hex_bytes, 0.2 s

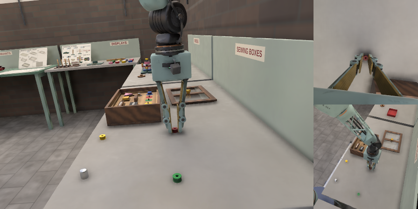R 35 301 681, 0 100 0, -100 0 1, 20. Base. Camera 328, -3 31 95, 100 9 0

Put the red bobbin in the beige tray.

8008007D9800800800F03800800800
